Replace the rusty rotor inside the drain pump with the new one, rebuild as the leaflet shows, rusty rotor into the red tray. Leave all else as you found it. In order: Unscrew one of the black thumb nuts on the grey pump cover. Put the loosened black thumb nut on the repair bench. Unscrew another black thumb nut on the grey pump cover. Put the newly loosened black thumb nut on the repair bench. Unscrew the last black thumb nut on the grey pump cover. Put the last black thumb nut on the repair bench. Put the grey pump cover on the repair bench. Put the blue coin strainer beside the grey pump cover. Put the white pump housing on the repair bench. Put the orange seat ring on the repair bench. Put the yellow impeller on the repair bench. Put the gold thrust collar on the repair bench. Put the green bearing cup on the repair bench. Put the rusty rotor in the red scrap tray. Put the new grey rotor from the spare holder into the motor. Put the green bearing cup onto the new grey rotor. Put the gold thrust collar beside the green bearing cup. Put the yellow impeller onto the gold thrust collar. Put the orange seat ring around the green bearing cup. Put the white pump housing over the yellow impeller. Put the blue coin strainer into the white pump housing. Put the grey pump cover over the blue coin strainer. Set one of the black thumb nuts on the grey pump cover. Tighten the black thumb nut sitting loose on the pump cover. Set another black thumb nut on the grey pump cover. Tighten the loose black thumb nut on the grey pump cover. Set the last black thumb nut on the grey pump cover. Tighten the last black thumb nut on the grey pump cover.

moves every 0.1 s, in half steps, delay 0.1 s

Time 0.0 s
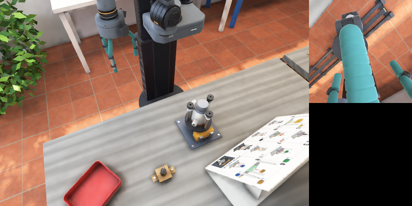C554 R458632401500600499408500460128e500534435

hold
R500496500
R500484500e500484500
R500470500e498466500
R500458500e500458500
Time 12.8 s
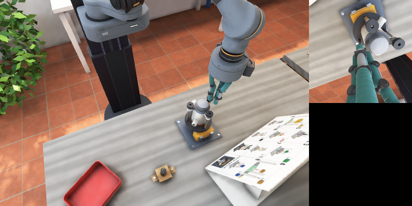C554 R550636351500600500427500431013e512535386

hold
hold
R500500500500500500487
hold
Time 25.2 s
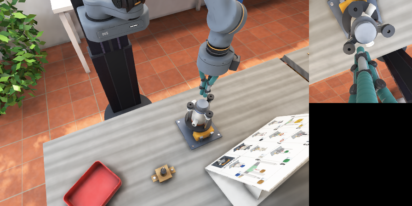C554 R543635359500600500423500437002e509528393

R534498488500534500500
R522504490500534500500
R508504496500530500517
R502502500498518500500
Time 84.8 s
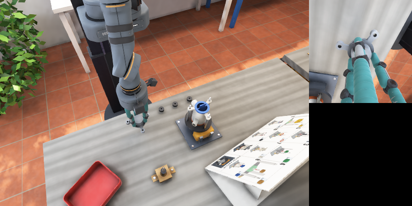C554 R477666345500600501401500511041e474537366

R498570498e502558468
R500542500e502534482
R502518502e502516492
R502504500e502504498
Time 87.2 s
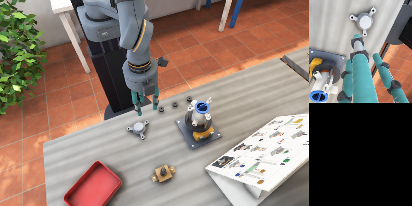C554 R492635346500600499401500511050e481519386

R602472503
R606488503
R608496503
R608500505
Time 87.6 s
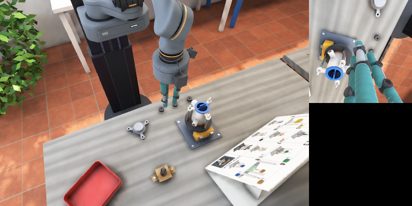C554 R514630347499600500401499511023e492521388

R608502505
R604502503
R586506503
R564508501
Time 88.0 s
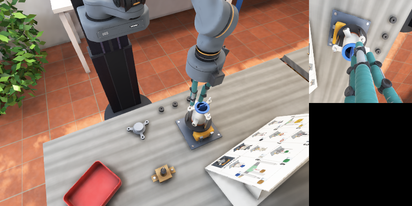C554 R536631348499600501401499511023e505528388

R534504500498500498500
hold
hold
hold
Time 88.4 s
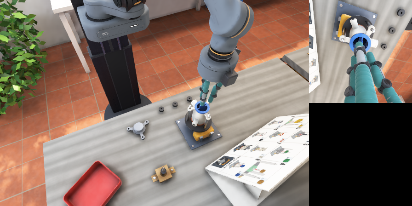C554 R541632348500600500401500511023e507530388

hold
hold
R500526500
R500550500
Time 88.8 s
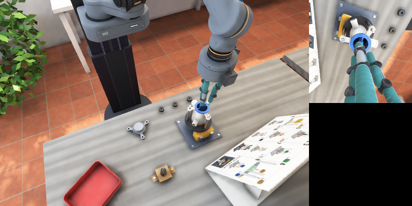C554 R541634348500600500401500511023e508531388

R500550500
R500536500
R500518500
hold
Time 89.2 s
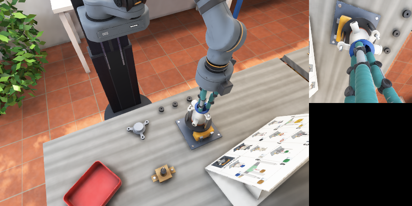C554 R541642348500600500401500511023e509535385

hold
R500500500500500500478
R500500500
hold
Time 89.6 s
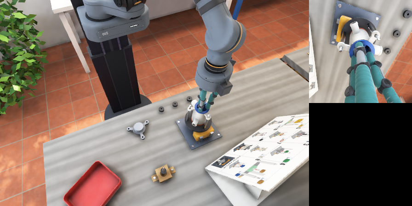C554 R541642348500600500401500511016e509535385

hold
hold
hold
hold
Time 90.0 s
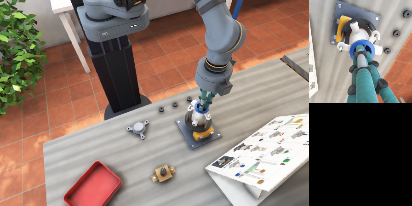C554 R541642348500600500401500511009e509535385

hold
R500494500
R500468500
R498438500
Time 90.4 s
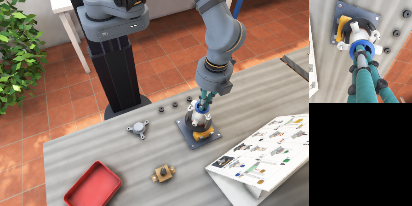C554 R541639348500600500401500511009e509533386

R488420496
R472418488
R442442475
R416474463
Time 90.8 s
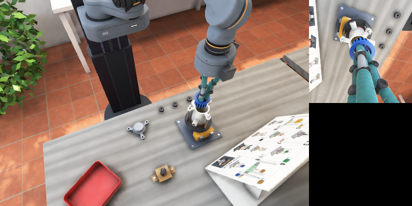C554 R534623346500600499401500511009e501525389

R406498457
R406512457
R412534461
R422552467
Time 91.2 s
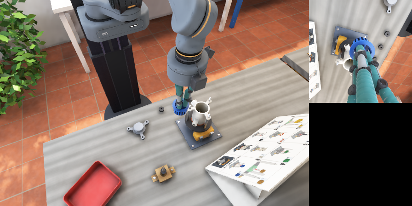C554 R514626336500600500401500511009e490524382

R436572473e482528462
R450586478
R466594484
R476598488
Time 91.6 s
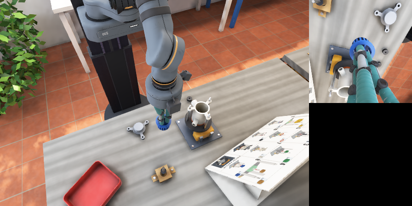C554 R502644331500600501401500511009e487532372

R482600492
R490598494
R496586496
R500568500
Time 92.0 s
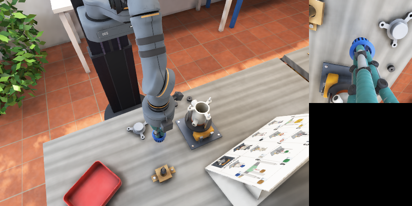C554 R499665329499600501401499511009e488545363

R502540500
R502518500
hold
hold
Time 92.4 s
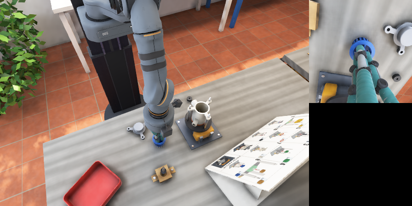C554 R499671330500600500401500511009e489549362

hold
R500500500500500500514
hold
hold
hold
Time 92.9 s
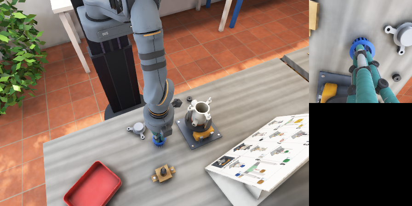C554 R499671330500600500401500511017e489549362

hold
hold
R500482500
R500452500
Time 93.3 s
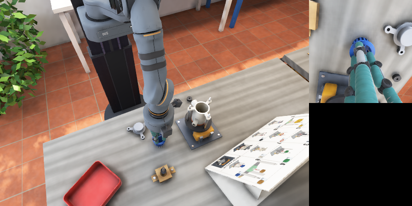C554 R499670330500600500401500511023e488547362

R504424502
R510406506
R520400510502500500500
R534402516
